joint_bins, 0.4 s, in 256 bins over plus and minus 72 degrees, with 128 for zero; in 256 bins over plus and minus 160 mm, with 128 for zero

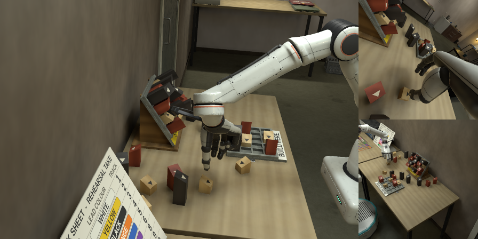R joints -12 32 91 -59 100 107, 595 -5 107, 0 0 -100, -43 -90 0, 64, tips 21 23 176, 33 109 178, 9 109 178, -14 57 94, -31 55 84. Torso joints 508. Base. Camera 698 1163 814, 1 -90 -44, -100 -4 6

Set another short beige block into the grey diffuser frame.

122 133 127 127 120 127 121 128 128 128 128 128 128 128 128 128 128 128 128 128 128 128 128 128 128 128
